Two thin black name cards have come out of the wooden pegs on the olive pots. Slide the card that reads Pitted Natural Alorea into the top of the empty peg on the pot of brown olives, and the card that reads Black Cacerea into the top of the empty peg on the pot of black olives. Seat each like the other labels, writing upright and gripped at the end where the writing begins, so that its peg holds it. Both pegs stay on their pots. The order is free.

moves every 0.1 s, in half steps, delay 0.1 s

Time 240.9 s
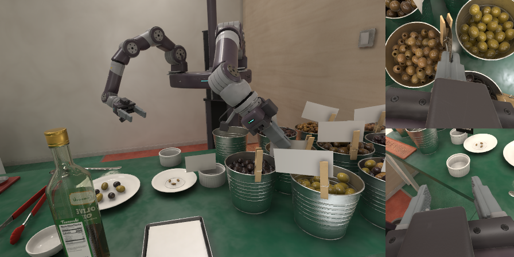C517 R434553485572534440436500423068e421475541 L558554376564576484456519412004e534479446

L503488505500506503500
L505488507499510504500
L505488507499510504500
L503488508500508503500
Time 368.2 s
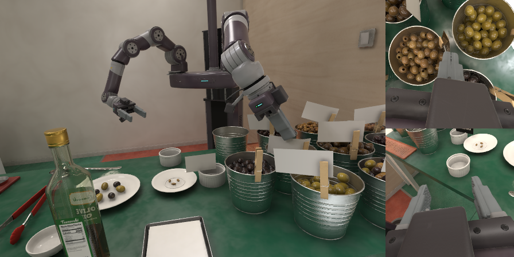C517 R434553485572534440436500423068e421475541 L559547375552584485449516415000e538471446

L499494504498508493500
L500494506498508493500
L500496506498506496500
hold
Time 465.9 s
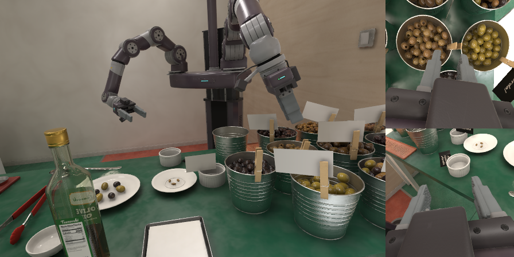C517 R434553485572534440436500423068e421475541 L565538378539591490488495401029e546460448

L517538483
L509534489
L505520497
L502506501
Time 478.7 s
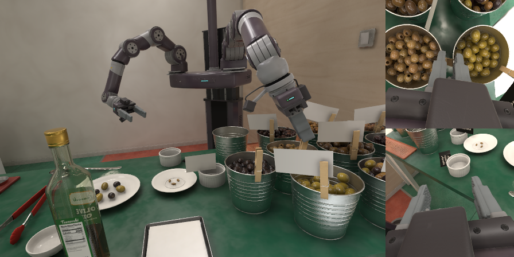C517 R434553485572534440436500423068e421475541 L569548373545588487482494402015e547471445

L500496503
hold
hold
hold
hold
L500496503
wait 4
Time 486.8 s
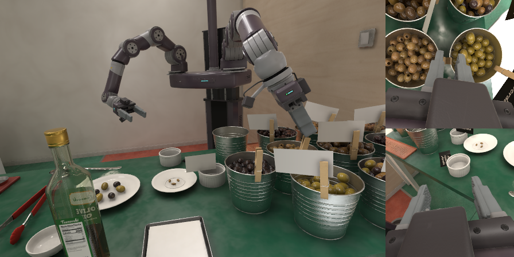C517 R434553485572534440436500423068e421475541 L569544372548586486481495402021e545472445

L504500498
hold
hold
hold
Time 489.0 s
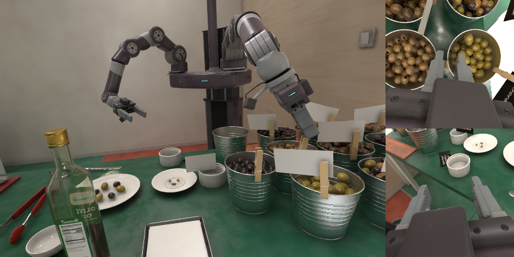C517 R434553485572534440436500423068e421475541 L570545370548586486481495402021e546475445

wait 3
L499500504
L499502504
hold
L500504506
hold
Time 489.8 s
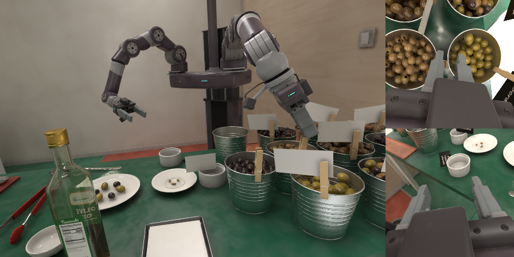C517 R434553485572534440436500423068e421475541 L569545371549586486480495402021e546475445

L500500503
L500490500
L501480498
L501480498
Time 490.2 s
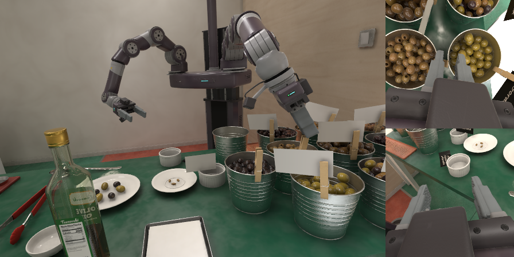C517 R434553485572534440436500423068e421475541 L569544370548586486481496402021e546474445

L500488503
hold
hold
hold
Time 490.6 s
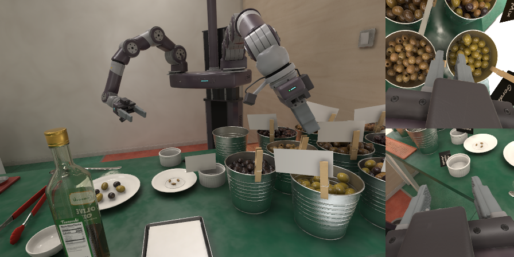C517 R434553485572534440436500423068e421475541 L570542370548586486481495402021e546473445

L500506506
L500512506
L500512506
L500508506
hold
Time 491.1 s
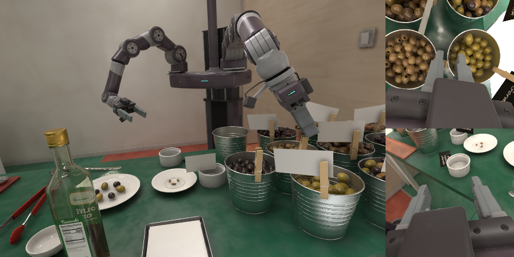C517 R434553485572534440436500423068e421475541 L570544371548586486481495402021e546474445

L499504504
L500504503
L502506504
hold
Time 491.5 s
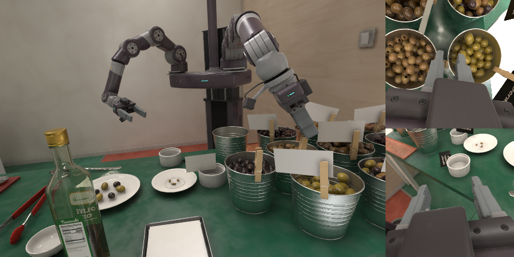C517 R434553485572534440436500423068e421475541 L569545371549586486480495402021e546474445

L500502503
L502490501
L501478498
L501478498
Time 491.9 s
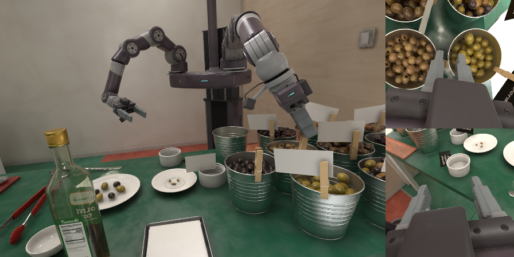C517 R434553485572534440436500423068e421475541 L569544371548586486480496402021e546474445

hold
hold
hold
hold
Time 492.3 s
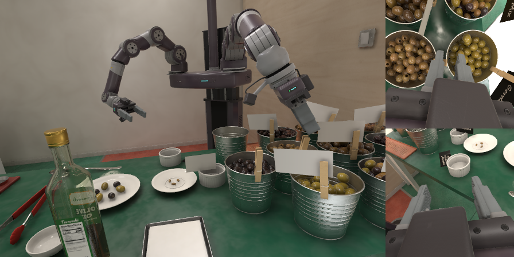C517 R434553485572534440436500423068e421475541 L570542370548586486481495402021e546473445

L500504506
L499512507
L500512506
L500508506
L502504504
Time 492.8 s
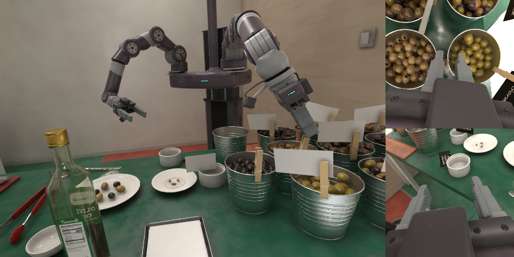C517 R434553485572534440436500423068e421475541 L570544371548586486481495402021e546474445

L499504504
L499506504
hold
L502506504
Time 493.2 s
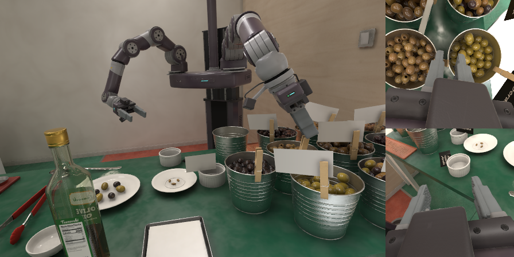C517 R434553485572534440436500423068e421475541 L569545371549586486480495402021e545474445

hold
hold
L503502503
L502490501
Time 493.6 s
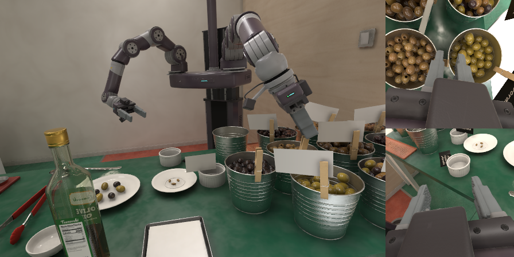C517 R434553485572534440436500423068e421475541 L569545371549586486480495402021e545474445

L501478498
L501478498
L502488501
hold
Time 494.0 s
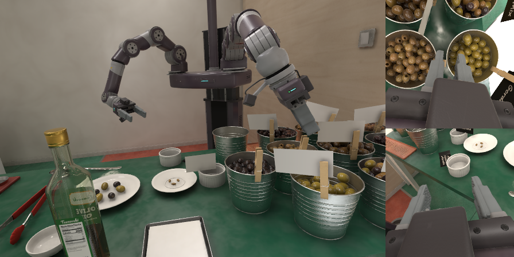C517 R434553485572534440436500423068e421475541 L570542370548586486481495402021e546473445

hold
hold
L494476513500502500540
L483454525500502497540
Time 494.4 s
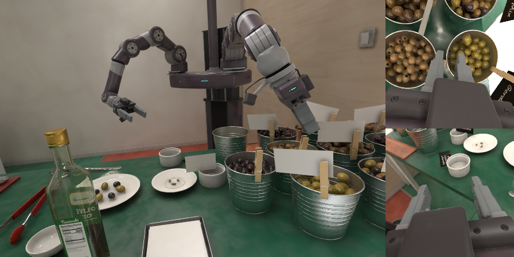C517 R434553485572534440436500423068e421475541 L570542370548586486480496402021e546473445

L466446542498496490540
L450452557496490478514
L439466563488484463500
L433478564476482452500
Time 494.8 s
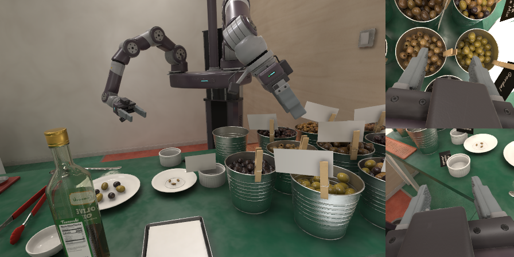C517 R434552485572534440436500423068e421475541 L561532379558580486484495401068e540459449

L432484560464488450500
L433484555455498455500
L434488554451508462500
L434492548447518469500
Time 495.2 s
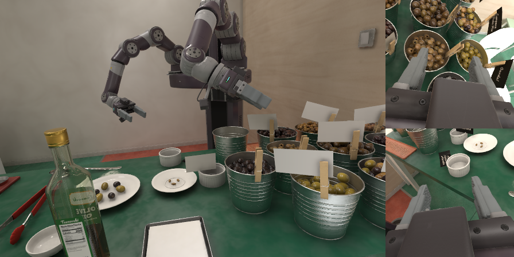C517 R434553485572534440436500423068e421475541 L546529391582550472484472405068e523457456

L435500541446526479500
L434506538447532488500
L437512535450536496500
L437516532453540502500
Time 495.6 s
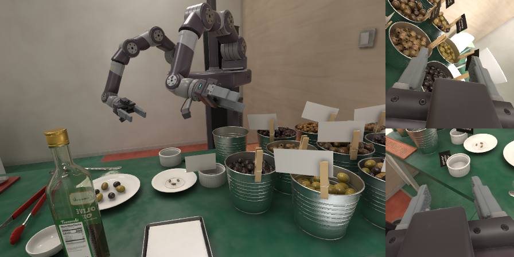C517 R434553485572534440436500423068e421475541 L532529400578521441461443428068e510460465

L435524531457544510500
L434528530460546515500
L437532530466548523500
L437536530474550530500
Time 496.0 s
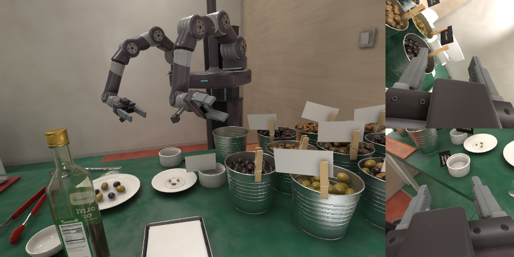C517 R433553485572534440436500423068e421475541 L517535406553503415449422465068e502467473

L435540528481550534500
L437544530488548538500
Re502502501 L441552525497546543500e489534501
L450560517504542546500
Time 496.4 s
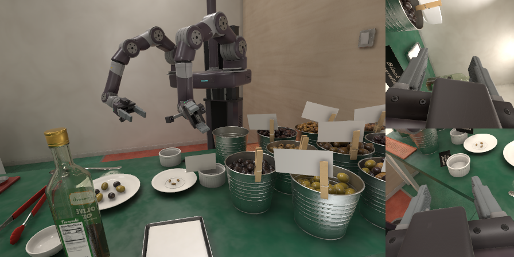C517 R433553485572534440436500423068e421475541 L503544413519501402464407493068e500475478

L462572507513536549500
L479578497519528548500
L492578491515516532500
L499572486507504514500
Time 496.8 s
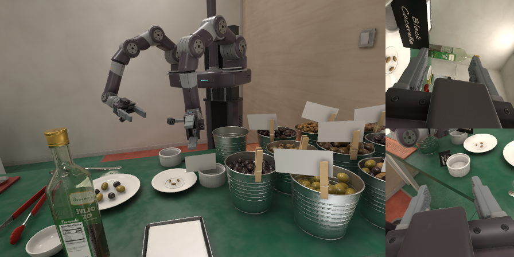C517 R433553485572534440436500423068e421475542 L495560414493511401496401489068e501484475

L502558486
L505542488
L505520494
L503504497
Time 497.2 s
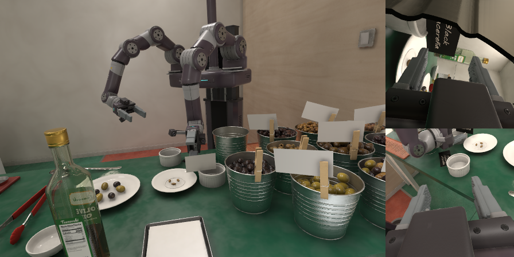C517 R433553485572534440436500423068e421475542 L495571411492512401499401488068e503496474

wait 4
L503498500
hold
L503498500
hold
hold
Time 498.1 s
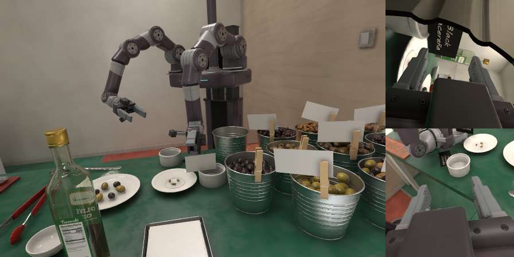C517 R433553485572534440436500423068e421475542 L495572411492512401499401488068e503496473

L501506487502500501497
L497516473503498500496
L498518466
L499516465
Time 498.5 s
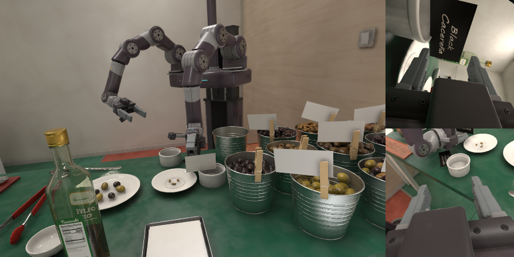C517 R433553485572534440436500423068e421475542 L494574407493513401499401487064e504498472

L499512467
L500506470
L499500483
hold
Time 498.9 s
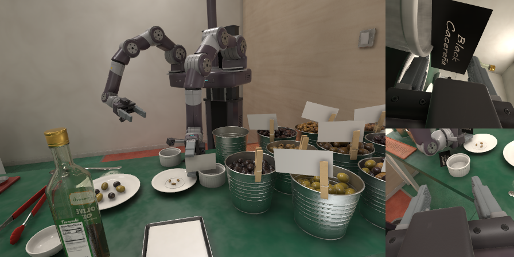C517 R434553485572534440436500423068e421475542 L494576400493513401499401487064e506501469

hold
L502498501502500501497
L502498501502500501496
L502498501500500500497
